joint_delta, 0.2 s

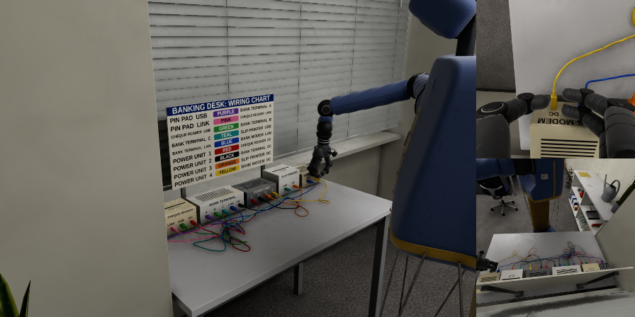R joints 94 85 -110 96 -71 -3 35, 582 -759 54, 5 -2 -100, 41 91 0, 20, tips 0 -22 159, 15 20 160, -15 21 160. Torso joints 737. Camera 118 1081 721, 44 -85 -29, -89 -45 -2

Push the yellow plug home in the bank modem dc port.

R488499497497515498499501t500500500i500500500m500500500 T501
